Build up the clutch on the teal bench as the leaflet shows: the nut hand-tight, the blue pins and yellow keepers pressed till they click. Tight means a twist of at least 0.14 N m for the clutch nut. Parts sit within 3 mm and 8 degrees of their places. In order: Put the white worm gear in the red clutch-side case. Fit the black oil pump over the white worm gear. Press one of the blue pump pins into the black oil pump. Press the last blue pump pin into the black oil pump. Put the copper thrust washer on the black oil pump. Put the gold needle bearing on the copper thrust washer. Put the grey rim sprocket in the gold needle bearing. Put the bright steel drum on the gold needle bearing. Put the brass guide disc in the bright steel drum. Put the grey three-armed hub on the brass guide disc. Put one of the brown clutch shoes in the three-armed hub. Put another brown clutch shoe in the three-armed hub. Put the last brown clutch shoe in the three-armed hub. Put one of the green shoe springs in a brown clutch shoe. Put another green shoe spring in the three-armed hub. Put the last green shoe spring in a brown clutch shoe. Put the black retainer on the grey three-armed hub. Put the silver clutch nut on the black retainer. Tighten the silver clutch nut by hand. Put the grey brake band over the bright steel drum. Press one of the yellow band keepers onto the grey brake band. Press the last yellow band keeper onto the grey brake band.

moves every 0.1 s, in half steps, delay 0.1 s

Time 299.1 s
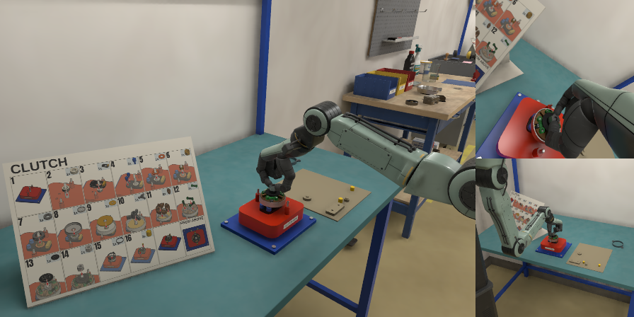C523 R529618478500600500440500580005t522538628i524571630m508552585r487548575e614573399

R504500499500552500500m500500496r500501497
R504500499499554498500t505518491m500500496r500501497
R504500499499554498500
R504500499500554497500m500501497r500501497
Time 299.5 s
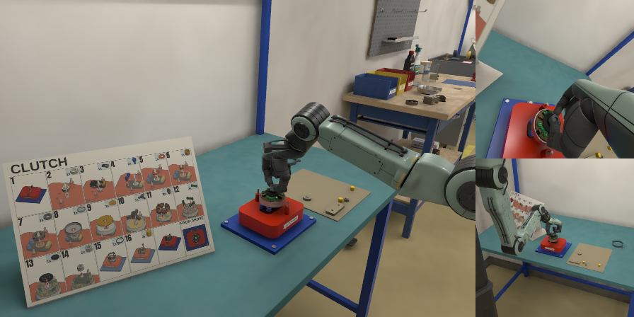C523 R529617477499600500479500598005t518538628i524571631m508552579r487549571e609572399

R506500498499554498500
R506500498499546498500
R500500497499526498500t507519491m500501499r500501498
hold
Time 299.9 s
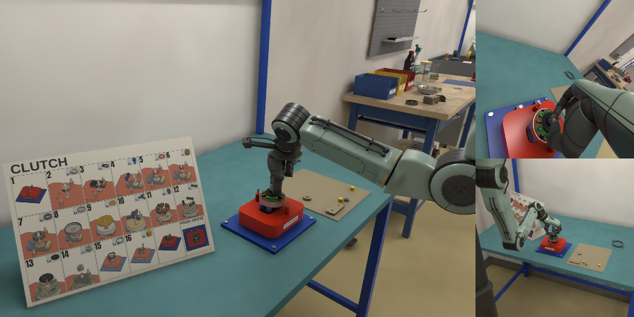C523 R530617477500600500514500599005t519538629i524571631m508553577r487550568e603570401

hold
R497502500500494500500t506516492i503484491
R496502501500486500500t502507497i501493497
R496502501500464500500t499500500i500500501
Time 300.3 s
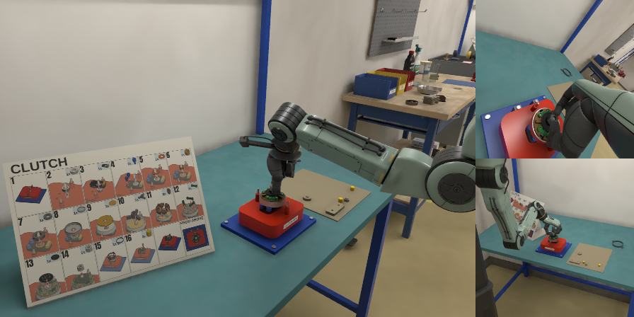C523 R530617477500600500512500599006t520537629i524571631m508554576r487551567e603570401

R494502502500442500500t499499500i500501500
R496502501500446500500
R498500501501460502500t500498500i500501499
R500498500501476502500t500497500i500502500
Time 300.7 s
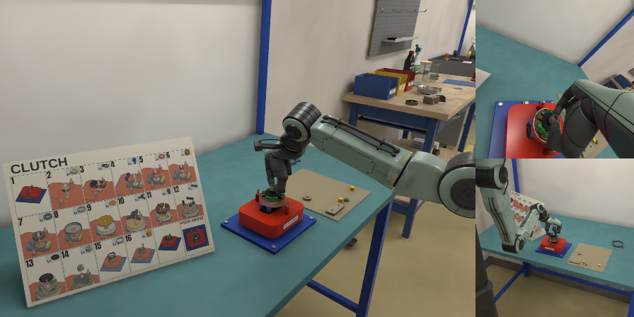C523 R530618477501600499480501598008t519536629i524572631m508554576r487551567e609572399

Rt500494500i499507499m500499503r500499503
Rt502497500m500499507r500498506
Rt503501500i500498500m500499513r500497512
Rt503505500
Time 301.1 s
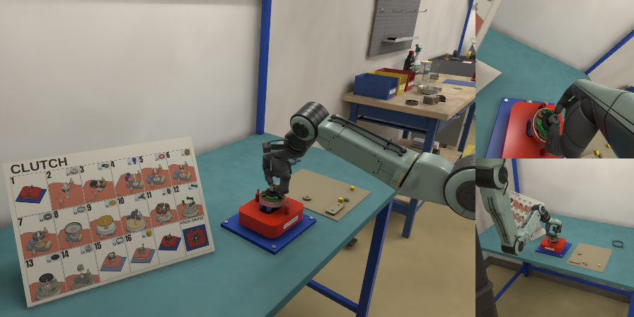C523 R530617477500600500470500595015t519531629i523578630m508553579r487550570e611572399

R500500500t502505500i501495500
Rt501505500i501495500
Rt500503500i501494500
Rt500497500i500498500
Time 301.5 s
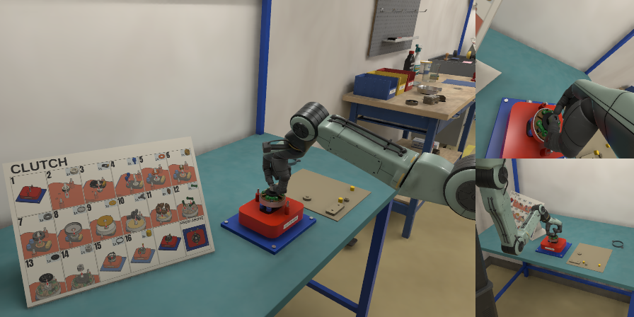C523 R530618477500600500470500595007t522536629i524573631m508553589r487548579e611572399

Rt501503497i501495496m500500499r500501499
Rt501511494i502489492m500499496r500500497
R500500500500502500500t502518491i503483489r500500496
R500498497500518500500m500500496
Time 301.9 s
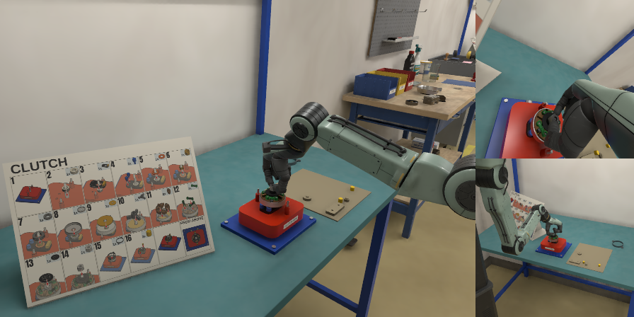C523 R530618478500600500470500596005t523537628i525571630m508552587r487548577e611572399

R500498497500540500500t502518492i502482490m500500496r500500497
R497500497500550500500m500500496r500500497
R499500498500552500500m500500496r500500497
R506502498499554498500t507518491m500500496r500501497
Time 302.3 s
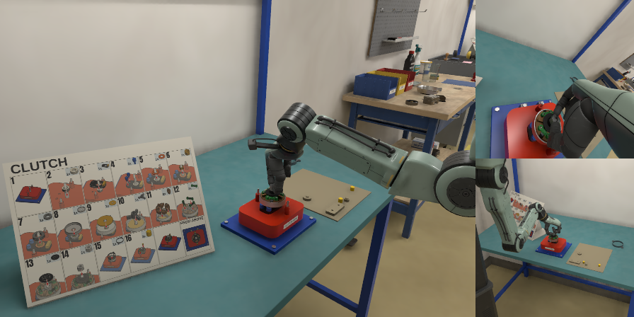C523 R529617477499600500504500600005t517538628i524571632m508552581r487548573e605571400

R507502496499556498500t509518491m500500496r500501497
R507502496499556498500
R506502495499554498500m500501497r500501497
R508502493499538496500
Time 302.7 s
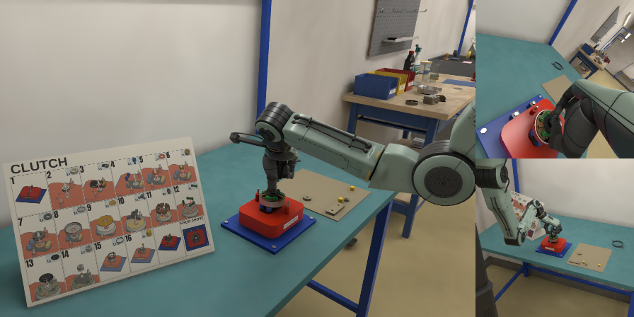C523 R529617477499600500539500592005t516538629i524571632m508552578r487549570e597568403

hold
Rm500501499r500502499
hold
Rt507516492i504483489
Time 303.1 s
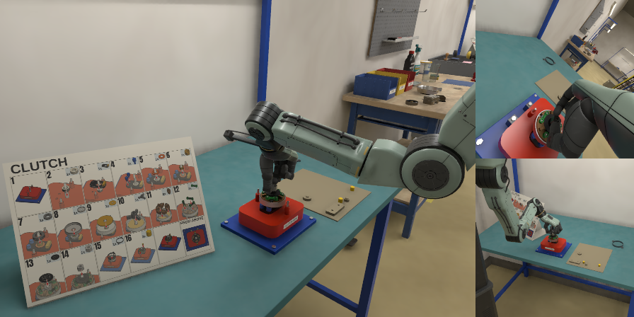C523 R529617477500600501549499587007t519537629i524572632m508554575r487552568e592566406

R510504494500498500500t503507497i501492496r500499500
R509504495498494501500t499500500i499500500m500499501
R504504499497478500500t497499500i496501500
R507504499499458498500t498498500i499501500
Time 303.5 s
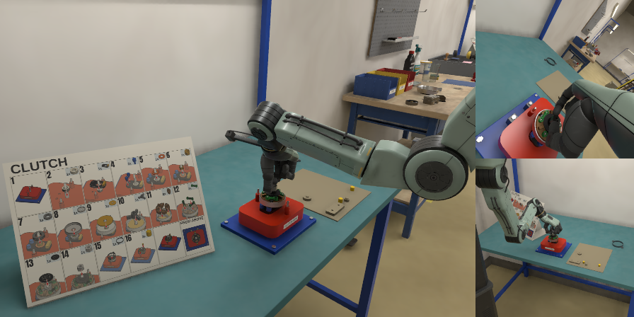C523 R529617477500600500541500591007t520537629i524572632m508553576r487551568e595567404

R506502500500448500500i499501500
R503500500501446502500t499497500i499503500
R501500502501454502500t501495500i499507499m500500502r500499503
R501500502500464500500t502497500m500500507r500499506
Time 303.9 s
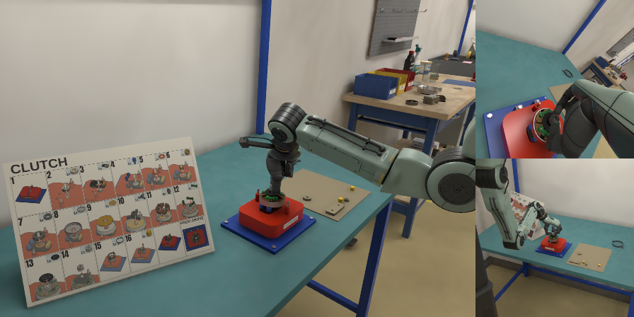C523 R530617477500600500508500600011t519534629i523575632m508553576r487551568e603570401

R498500501500478500500t503500500i500503499m500500507r500499506
Rt502503500i500500499m500500507r500499507
Rm500500506r500499506
Rt501501500i500498499m500500506r500499505
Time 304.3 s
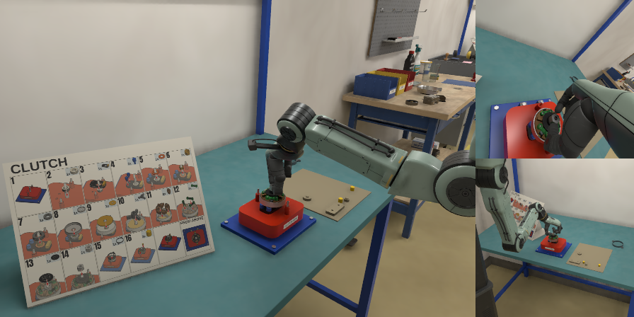C523 R530618477501600500495500600013t521534629i523579631m508553586r487549577e606571400

Rt501503500i501495500r500500503
Rt501504500
Rt500504500i500495500
Ri500495500
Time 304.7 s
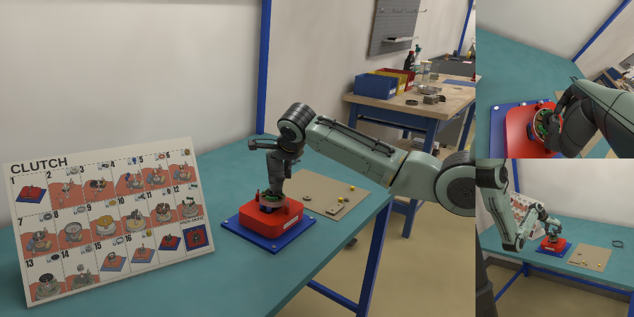C523 R530618477500600500495500600008t522536629i524574631m508553590r487548580e606571400

Rt500497500i501495500
Rt500499499i500499499
Rt501508496i502493495m500500497r500500498
Rt502516493i503487492m500499496r500500496
Rt502518492i503484491
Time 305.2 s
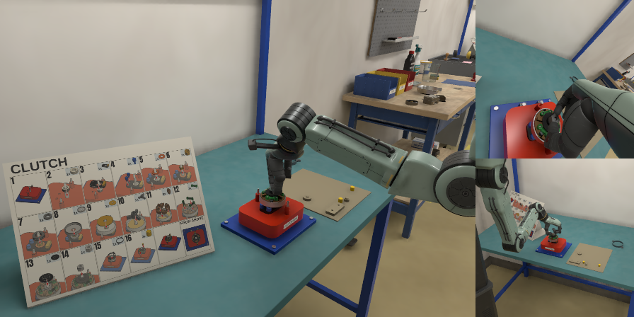C523 R530618477500600500495500600006t522537628i524571630m508553589r487549580e606571400

Rm500500496r500500496
R500500500500518500500t502517492i503482490m500500496r500500497
R502500499500540500500m500500496r500500497
R503500497500550500500m500500496r500500497
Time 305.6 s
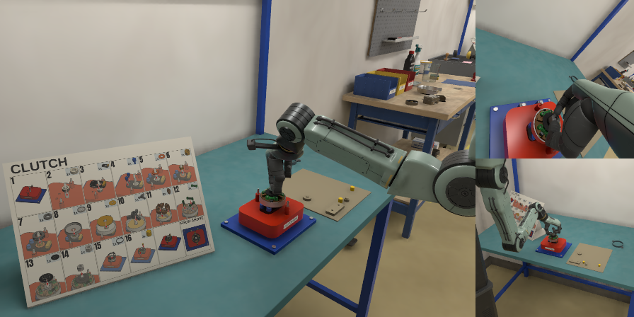C523 R529617477500600500505500600004t521538628i524571630m508552583r487549574e603570401

R503502497500554500500
R505502496499556498500i504482490m500500496r500501497
R506502495499556498500
R508502493499554498500t510519491m500501497r500501497
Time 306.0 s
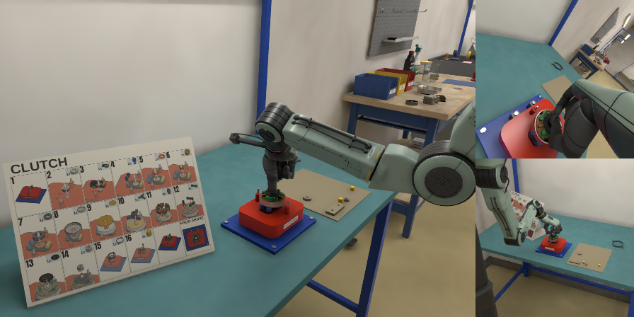C523 R529617477499600501539500592005t515538628i524572631m508552579r487549571e596568404

R509502492499554498500
R511504491499538498500m500502499r500501498
hold
R511502488497504500500
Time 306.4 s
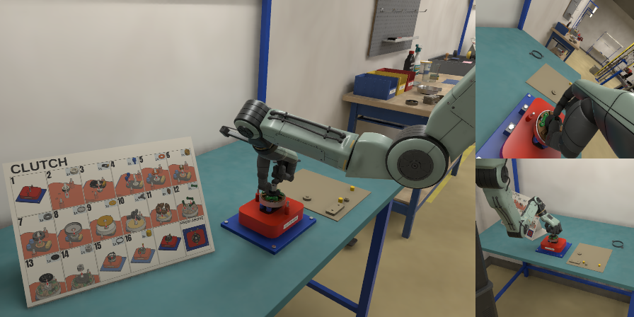C523 R528617478500600501568499573005t522538629i524571631m508554576r487550568e586563409

hold
Rt502516492i503485491r500501500
Rt501507497i501493497
Rt500499500i499500500r500499500
R511502488499500498500i499501500r500499500
hold
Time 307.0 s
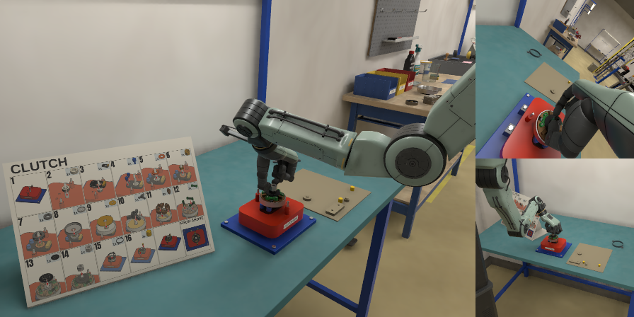C523 R528617478499600501569500572006t523538629i525571631m508554576r487551568e586562409

Rt500498500i500502500
Rt500497500i499503500
R511502491t500494501i499508500m500499503r500499502
Rt500495500i499508499m500498507r500499506
Rt500498499i499504499m500498509r500498507
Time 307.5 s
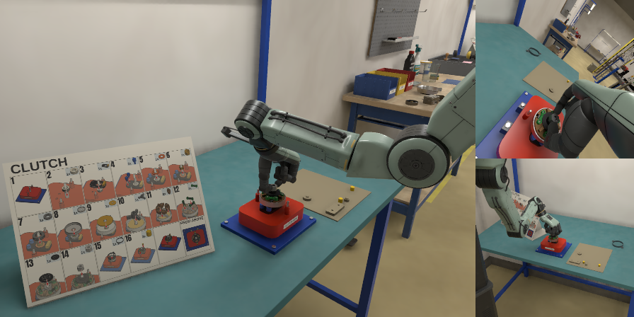C523 R530617476500600500569500572014t522533629i524577631m508554578r487550569e587563409

Rt500501499m500499508r500499507
Rt500502500m500500506r500500506
Ri500499500
Rm500500502r500500503
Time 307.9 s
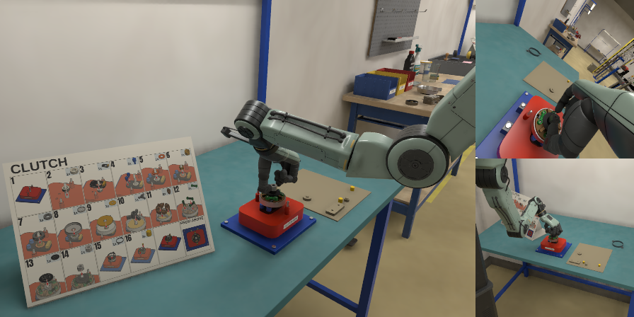C523 R530618476500600500569500572014t522533629i523580630m508552588r487549578e586563409

hold
hold
R498488501
R500470500t500499500i500502500
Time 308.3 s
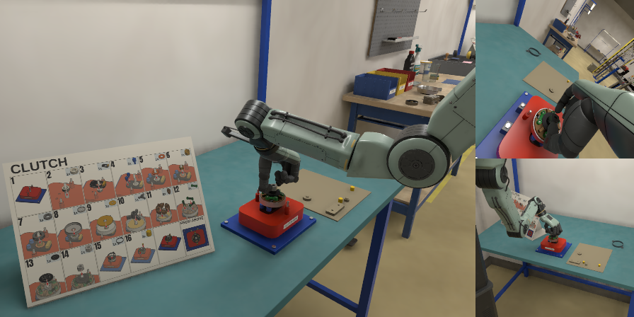C523 R530617476500600500569500572013t522533629i523579630m508552589r487548580e586563409

R502468499t500495500i500505500
R502476499t500491501i499508500
R500486500t499490502i498510502
Rt496489508i498510507
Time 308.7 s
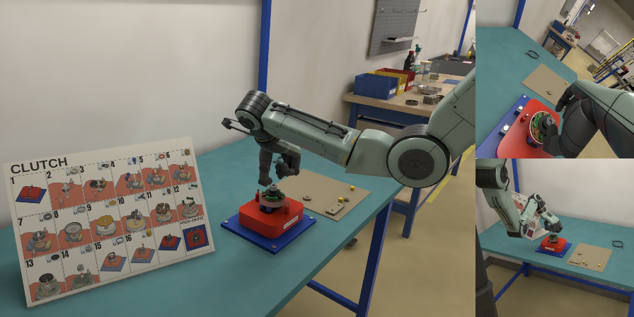C523 R530611476500600500569500572023t522527629i523586630m508552589r487548580e586562409

Rt496489512i498509511
Rt498489515i498510516
Rt501492511i499510512
Rt503489507i500507506 B501500500
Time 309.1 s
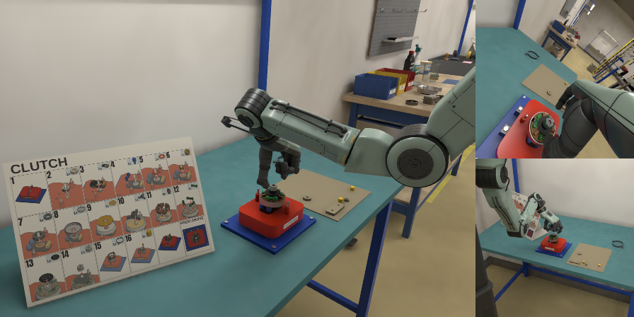C523 R530611476500600500569500572044t519513645i519600647m508552589r487548580e586562409

Rt502489503i500510502 B507500500
Rt502491501 B517500500
Rt501495500i500506500 B528500500
Rt498498500 B538500500
